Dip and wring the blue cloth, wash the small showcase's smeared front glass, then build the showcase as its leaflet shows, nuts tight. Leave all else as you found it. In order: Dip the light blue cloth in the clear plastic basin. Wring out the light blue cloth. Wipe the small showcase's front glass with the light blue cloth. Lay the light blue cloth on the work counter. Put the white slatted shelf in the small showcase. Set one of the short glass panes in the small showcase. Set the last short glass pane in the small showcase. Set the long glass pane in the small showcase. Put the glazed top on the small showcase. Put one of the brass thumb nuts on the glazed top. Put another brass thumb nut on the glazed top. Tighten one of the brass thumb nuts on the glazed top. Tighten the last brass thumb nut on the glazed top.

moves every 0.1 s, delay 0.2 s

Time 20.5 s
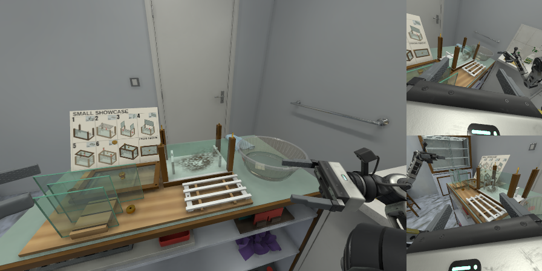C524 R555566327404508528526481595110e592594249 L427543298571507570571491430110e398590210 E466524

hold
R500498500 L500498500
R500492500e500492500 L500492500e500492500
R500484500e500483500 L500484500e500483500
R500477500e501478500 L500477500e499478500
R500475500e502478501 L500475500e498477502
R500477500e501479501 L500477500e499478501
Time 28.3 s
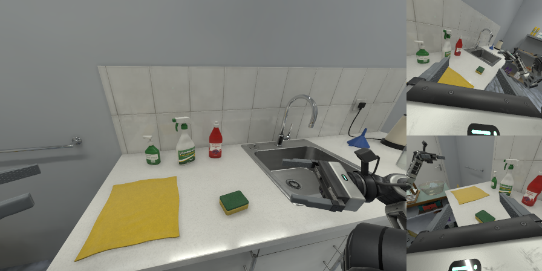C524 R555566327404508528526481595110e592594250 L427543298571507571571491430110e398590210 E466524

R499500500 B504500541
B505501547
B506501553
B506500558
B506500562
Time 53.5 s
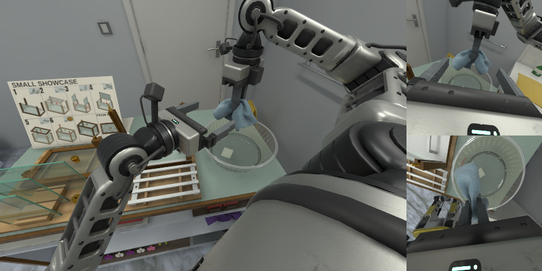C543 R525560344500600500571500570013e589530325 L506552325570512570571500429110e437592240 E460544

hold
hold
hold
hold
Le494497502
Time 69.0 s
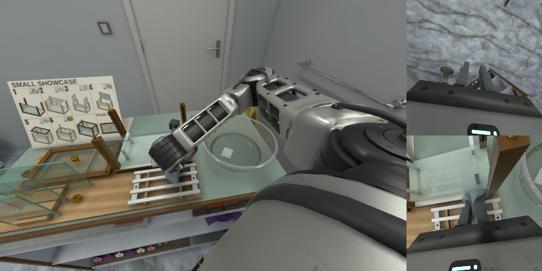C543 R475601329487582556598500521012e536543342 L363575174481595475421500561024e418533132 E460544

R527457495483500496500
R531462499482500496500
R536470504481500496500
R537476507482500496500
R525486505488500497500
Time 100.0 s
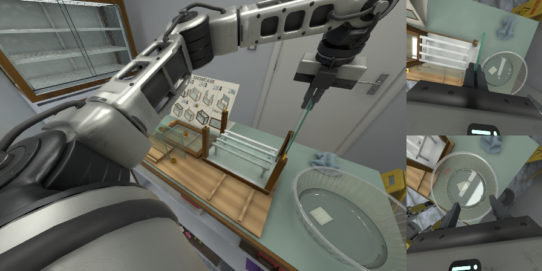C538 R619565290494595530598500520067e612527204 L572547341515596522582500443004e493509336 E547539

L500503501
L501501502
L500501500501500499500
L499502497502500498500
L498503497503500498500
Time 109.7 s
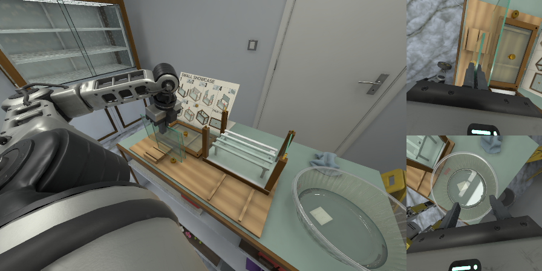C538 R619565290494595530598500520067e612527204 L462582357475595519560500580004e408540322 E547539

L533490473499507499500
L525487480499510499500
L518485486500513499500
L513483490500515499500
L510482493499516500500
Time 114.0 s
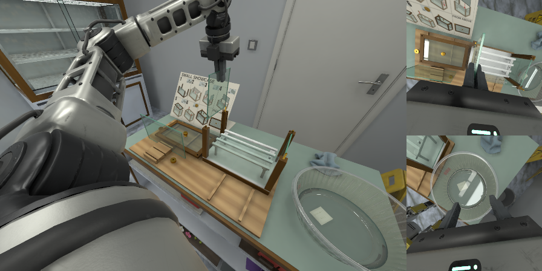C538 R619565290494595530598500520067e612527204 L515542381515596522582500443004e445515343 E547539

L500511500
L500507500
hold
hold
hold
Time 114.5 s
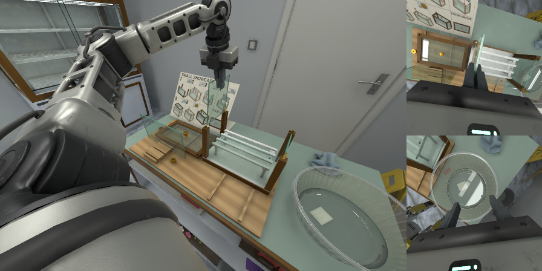C538 R619565290494595530598500520067e612527204 L515547381515596522582500443004e443517343 E547539

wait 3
L500500499
L499501499
L499503499
L500504499
L501503500
L501501501500501500500
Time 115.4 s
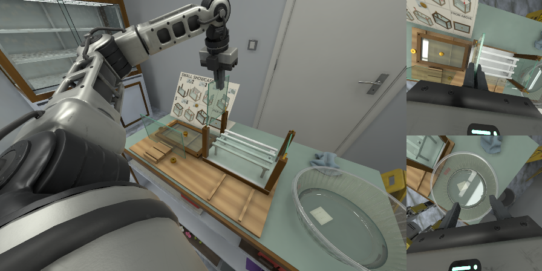C538 R619565290494595530598500520067e612527204 L515548381515596522582500443004e443518343 E547539

L500501500
L499503498502500499500
L499504497503500498500
L498504497502500498500
L498505498
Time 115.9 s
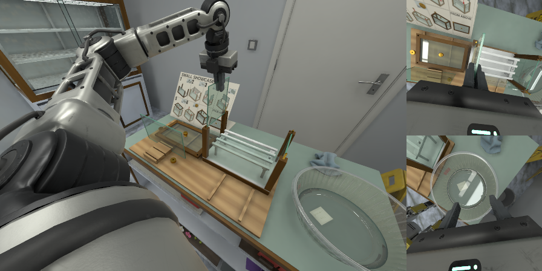C538 R619565290494595530598500520067e612527204 L515550380516596524582500443004e442519343 E547539

L499507499
L500505499
hold
hold
L500516500
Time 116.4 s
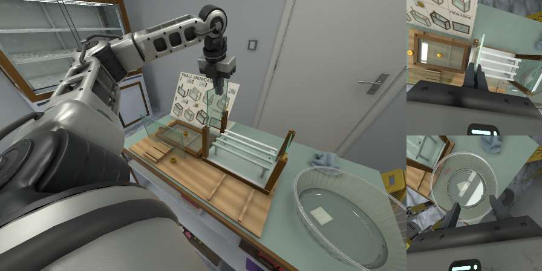C538 R619565290494595530598500520067e612527204 L514553380518595525582500443004e439520342 E547539

L500534500
L500543499
L500542499
L500541499
L500540499e498507500
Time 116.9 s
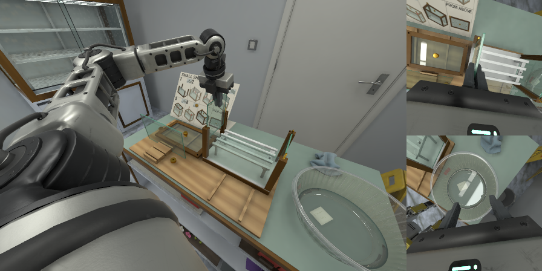C539 R619565290494595530598500520067e612527204 L514567380518595525582500443004e437524342 E547539

L500538499e499505500
L500533499
L500522499
L500512499
hold
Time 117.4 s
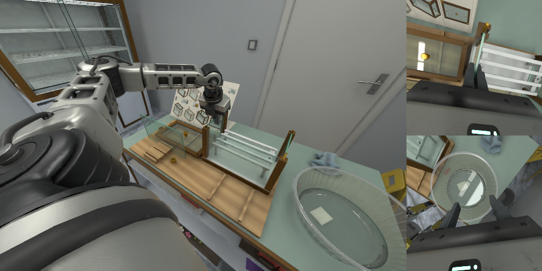C538 R619565290494595530598500520067e612527204 L514587380518595525582500443004e436529342 E547539

hold
L500502500
hold
hold
L500502500499500500520
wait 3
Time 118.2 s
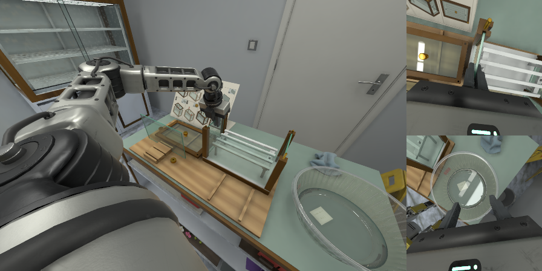C538 R619565290494595530598500520067e612527204 L514589380518595525582500443018e437529343 E547539

hold
hold
L500489500
L500469500
L498459500501499500500
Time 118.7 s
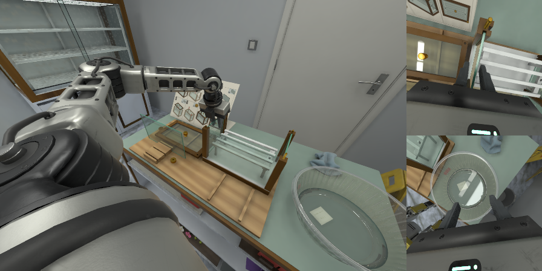C538 R619565290494595530598500520067e612527204 L514589380518595524582499443024e437530342 E547539

L494463499500496501500
L489475498500491500500
L485486498500487500500
L480494497500484500500
L478498496500482500500
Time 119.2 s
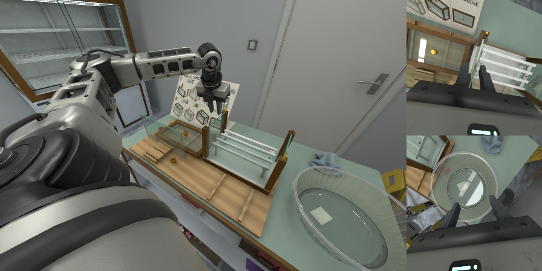C538 R619565290494595530598500520067e612527204 L511572379516595527587500451024e435527342 E547539

L478501496499482500500
L478501496499482501500
L477501495500481501500
L477501495500481500500
L477501496500482500500
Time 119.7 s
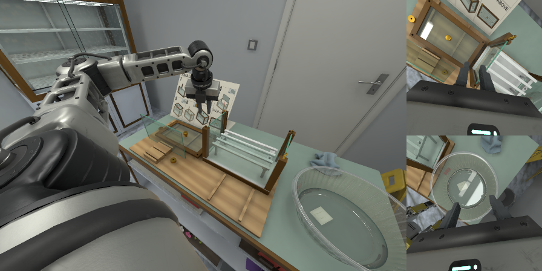C538 R619565290494595530598500520067e612527204 L499571377506595529598500482024e429528339 E547539

L477501496499482500500
L477501495499481500500
L476501496500481501500
L475502497500482501500
L475502498500482500500
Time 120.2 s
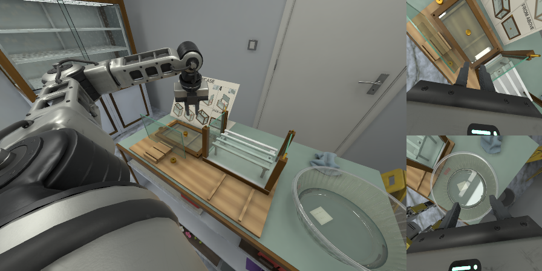C538 R619565290494595530598500520067e612527204 L487572374496596529599499517024e422531335 E547539

L473502500499481500500
L471502502499481500500
L468503506500482500500
L465504509500482500500
L460505513500482501500
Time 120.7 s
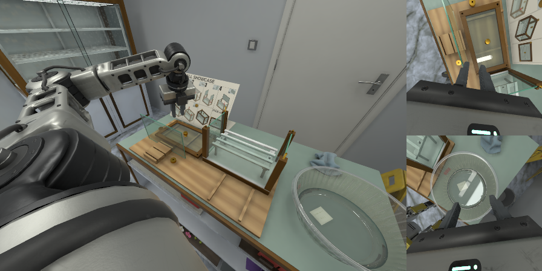C538 R619565290494595530598500520067e612527204 L472573374486596526587500550024e416533331 E547539

L456506518500482501500
Re501500500 L454507522500481500500e491508491
L454507522500481500500
L464505517500486500500
L482503508
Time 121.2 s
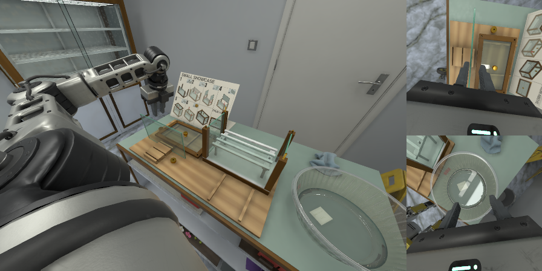C538 R619565290494595530598500520067e612527204 L449576383478596519565500576024e410537325 E547539

hold
L501499500500500501500
hold
hold
hold
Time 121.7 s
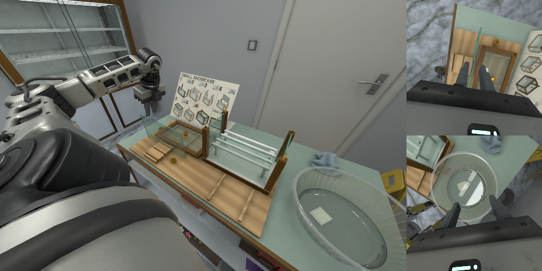C538 R619565290494595530598500520067e612528204 L442577387476596516557501582024e409538324 E547539

hold
L509506494
L517512490501500499500
L516518490
L510521493
L505523497
L502523500
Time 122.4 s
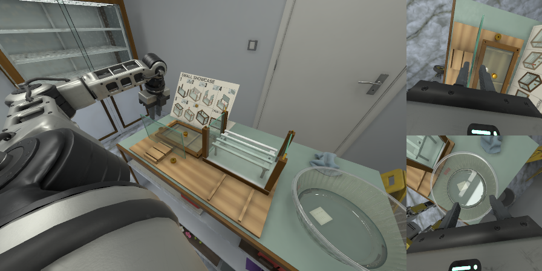C538 R619565290494595530598500520067e612527204 L447582383476596517557500582024e409538324 E547539

L501523501
L500521501
L500513501
hold
hold
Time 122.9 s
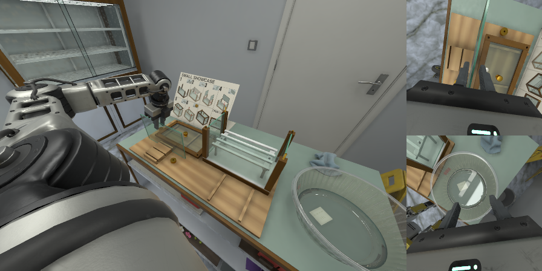C538 R619565290494595530598500520067e612527204 L449594383476596517557500582024e409538324 E547539

L500499500500500500476
hold
L500500500
hold
hold
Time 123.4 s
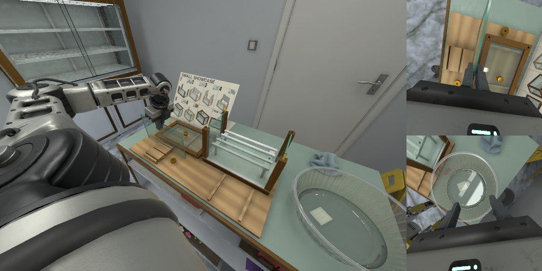C538 R619565290494595530598500520067e612527204 L449595383476596517557499582004e409538324 E547539

hold
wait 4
L500487499
L502474498
L510469491
L521471484
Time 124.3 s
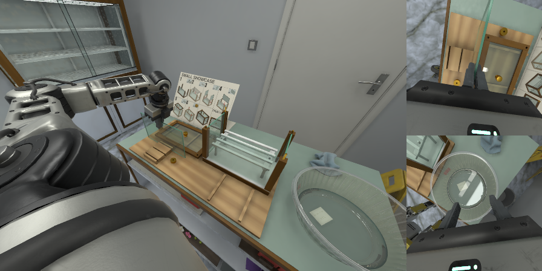C539 R619565290494595530598500520067e612527203 L449592383477596517557499582004e409538324 E547539

L531474478
L537478473
L539480471
L539480471
L539479471
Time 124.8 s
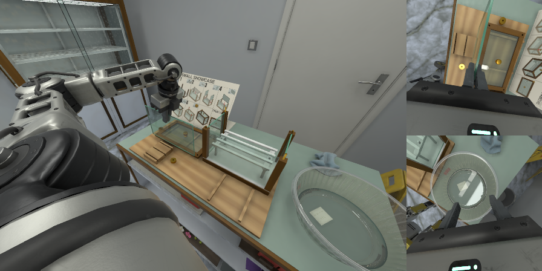C539 R619565290494595530598500520067e612527204 L463579372476596517557500582004e412535327 E547539

L539479471
L540480471e528483517
L540479471e532480517
L538476473e533479515
L536474475e534476512
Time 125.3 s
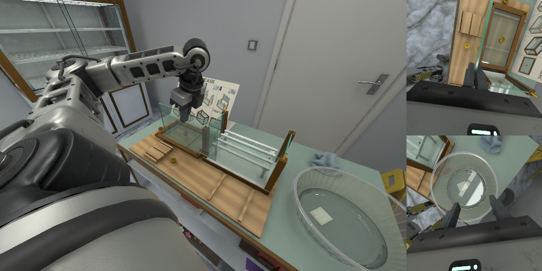C538 R619565290494595530598500520067e612527204 L483568357476596517557500582004e425529336 E547539

L534470479e533471508
L532466483e531463502
L530461487e528457495
L528458491e526456490
L529462497500500499500e526459487
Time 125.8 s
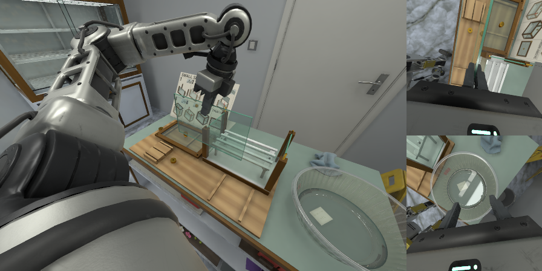C538 R619565290494595530598500520067e612527204 L502553345476596517557500582004e442514342 E547539

L531470505e528464486
L534481517e531474489
L536490526e536486494
L538496531500500499500e539496498
L539499534e542502498
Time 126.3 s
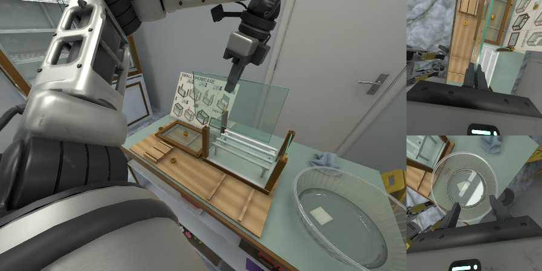C538 R619565290494595530598500520067e612527204 L519537348476596516557500582004e458494336 E547539

L539500535e546505496
L538500534
L534500530
L530500526500500499500
L526501523
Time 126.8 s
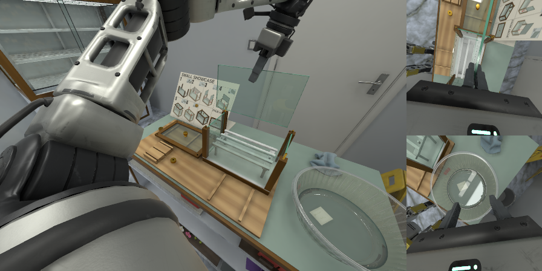C539 R619565290494595530598500520067e612527204 L541536367477596515557500582004e487496332 E547539

L519507518
L513512512
L506509506
hold
L499499500
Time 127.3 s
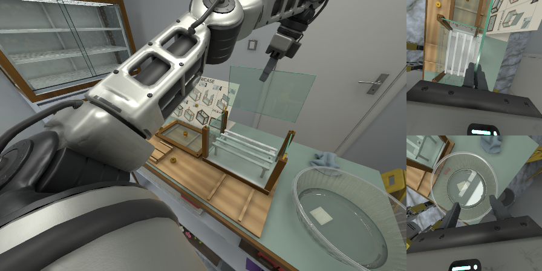C539 R619565290494595530598500520067e612527204 L550540375478596515557500582004e503504328 E547539

hold
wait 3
L500501499
L500504499
L500508500
L500510500
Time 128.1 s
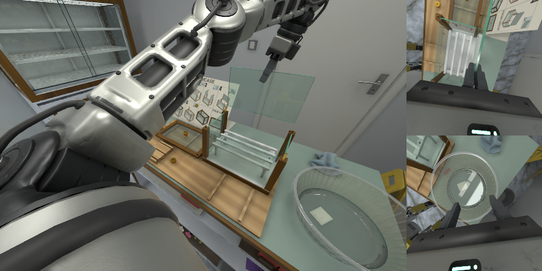C538 R619565290494595530598500520067e612527204 L550540376478596515557500582004e504505328 E547539

L500512499
L500511499
L499506500
hold
L500498499
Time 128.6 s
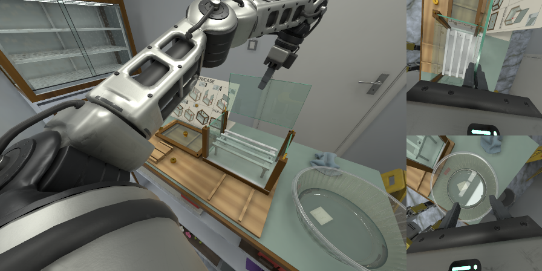C538 R619565290494595530598500520067e612527204 L550547376478596515557500582004e501506330 E547539

hold
hold
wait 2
L501499499
L501500499
L501503500
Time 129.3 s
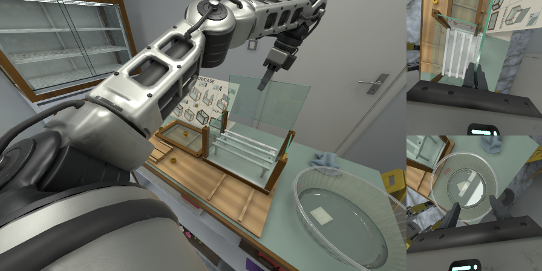C538 R619565290494595530598500520067e612527204 L550547376478596515557500582004e501506331 E547539

L500504500
L499502500
L498500501
L499500500
L500502499501500501500
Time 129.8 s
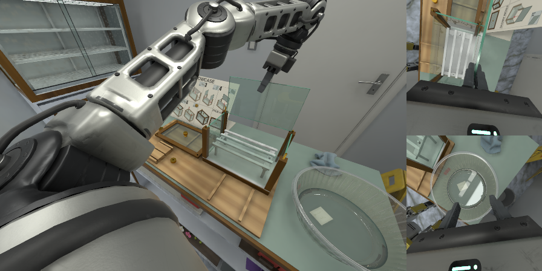C539 R619565290494595530598500520067e612527204 L550549376478596515557500582004e501506331 E547539

L501503499
L502503499
L501505498500500501500
L501507498
hold
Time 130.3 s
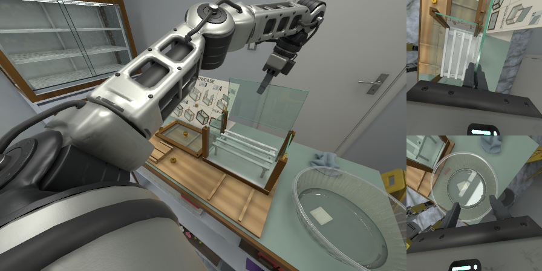C538 R619565290494595530598500520067e612527204 L551551376477596516557500582004e501507331 E547539

hold
hold
hold
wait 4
L500516499
L500534499
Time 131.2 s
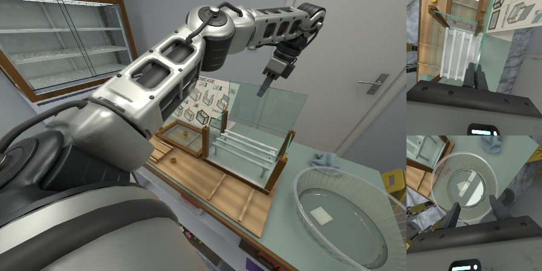C538 R619565290494595530598500520067e612527204 L551553375476596516557500582004e501508331 E547539

L500542500
L500541500
L500540499
L500540499
L500537499
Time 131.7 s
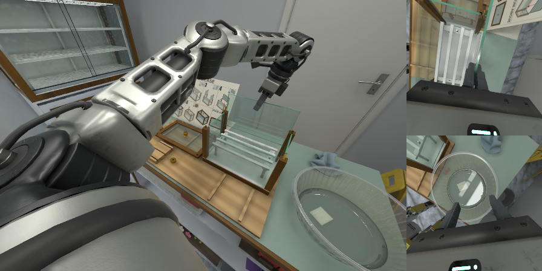C539 R619565290494595530598500520067e612527204 L551569375476596516557500582004e499514335 E547539

L500532499
L500521499
L500511500
L500503500
hold
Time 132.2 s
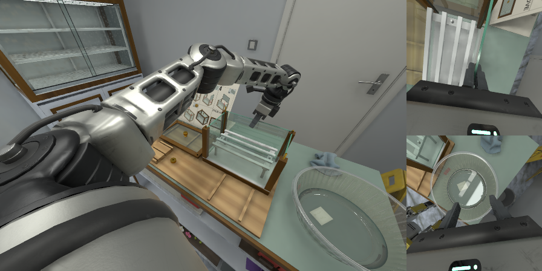C539 R619565290494595530598500520067e612527204 L551588375476596516557500582004e499522337 E547539

hold
L500501499500501499520
hold
L500501500500500500500
hold
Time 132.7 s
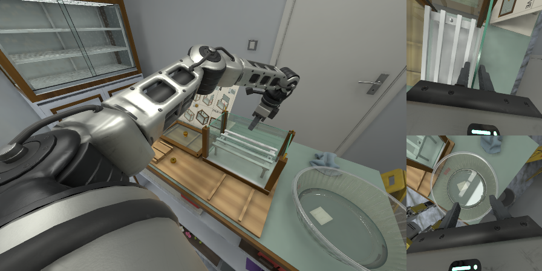C538 R619565290494595530598500520067e612527204 L551589375477596517558500582024e499522337 E547539

hold
hold
L500489500
L500470500
L497458501500501500500e495477497
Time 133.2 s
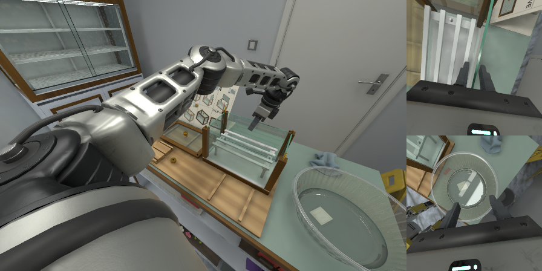C538 R619565290494595530598500520067e612527204 L551589375476596517557500582024e499523337 E547539

L492461502500503500500
L483472505500508500505
L472486509500513500500
L464495511501516501503
L461500512501517501500
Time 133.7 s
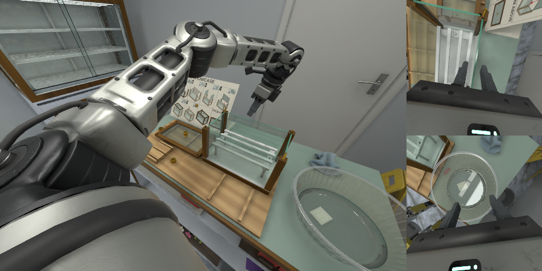C538 R619565290494595530598500520067e612527204 L546571377478596519564499577029e493513338 E547539

L461500511501517500504
L461500511501518500500
L461501511501518501504
L461501511500518501500
L462501511500518501503e454512500
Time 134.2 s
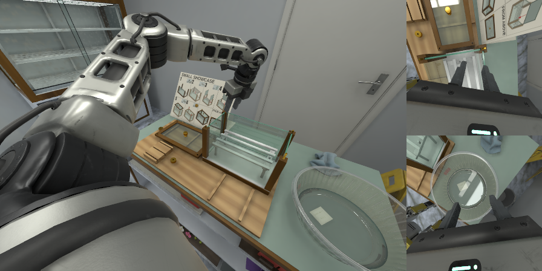C538 R619565290494595530598500520067e612527204 L525571383485595527585498552040e468509343 E547539

L462500510501518501500e454519499
L462501511501517500504
L462503511501517500500
L463506511501516501503
L465511511501515501500
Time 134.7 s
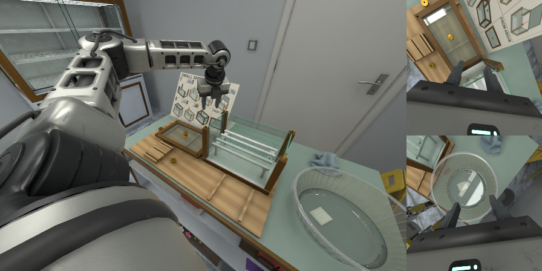C538 R619565290494595530598500520067e612527204 L504572389495595532598498521047e443517343 E547539

L468519513500514501500
L471526513500512500500
L473533513500510500500
L474539514501508501500
L476543515501507501500
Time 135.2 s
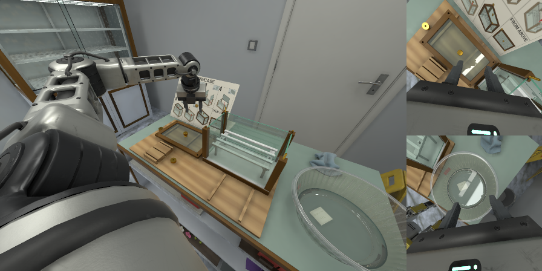C538 R619565290494595530598500520067e612527204 L487581395503594533600499495050e426527337 E547539

L477545514500507500500
L482534511500506500500
L491516505
hold
hold
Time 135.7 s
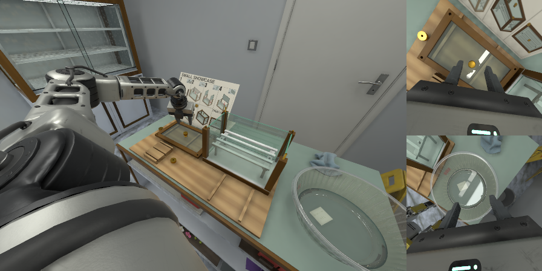C539 R619565290494595530598500520067e612527204 L475602402506594533598500482050e422533335 E547539

hold
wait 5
L501501500
hold
hold
hold
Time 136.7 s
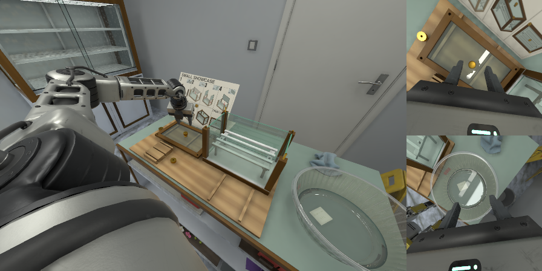C538 R619565290494595530598500520067e612527204 L475602402506594533598500482050e422533335 E547539

L499517500
L499533500
Re501500500 L499534500e507507504
L500526500501499499500
L500522500
L501517501
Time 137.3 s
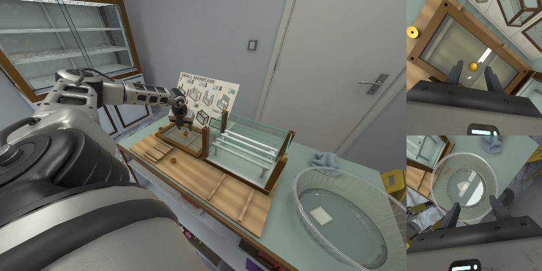C539 R619565290494595530598500520067e612527204 L475612402506594533598500482050e424534336 E547539

L500511500
hold
hold
L500499500500500500460
L500499500500500500460
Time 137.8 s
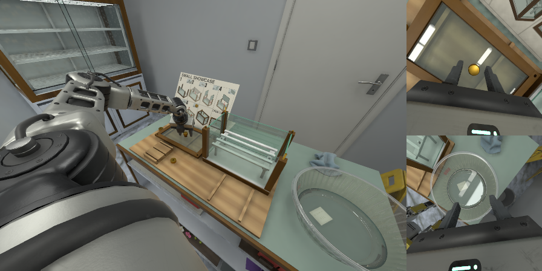C538 R619565290494595530598500520067e612528204 L475620402506594534599499483050e426536338 E547539

L500500500500500500460
L500500500500501500490
L500500500500501500490
L500500500500500500490
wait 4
L500488500
L500474500
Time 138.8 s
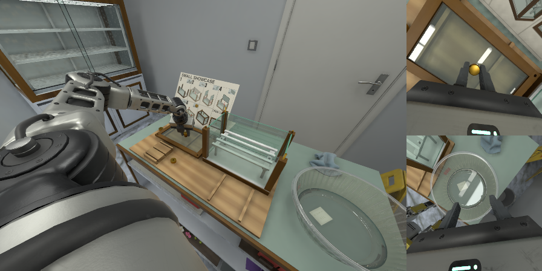C538 R619565290494595530598500520067e612528204 L475620402506594534599499483023e426536338 E547539

L502459501
L501451500
L501449500
L500450500
L501450500
